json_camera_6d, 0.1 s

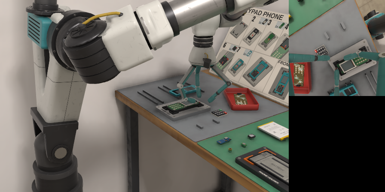R 182 34 1250, 2 93 36, -88 -16 44, 46, tips 0 -30 167, 25 14 167, -26 14 167. Camera 537, -1 -92 -39
{"arm": {"position": [0.182, 0.034, 1.250], "rotation": [-0.467, 0.327, -0.821, -0.884, -0.157, 0.440], "gripper": 0.046, "thumb": [0.000, -0.030, 0.167], "index": [0.025, 0.014, 0.167], "middle": [-0.026, 0.014, 0.167]}}

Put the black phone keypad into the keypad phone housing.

{"arm": {"position": [0.228, 0.051, 1.238], "rotation": [-0.474, 0.333, -0.815, -0.880, -0.153, 0.449], "gripper": 0.046, "thumb": [0.000, -0.030, 0.167], "index": [0.025, 0.015, 0.167], "middle": [-0.026, 0.014, 0.167]}}
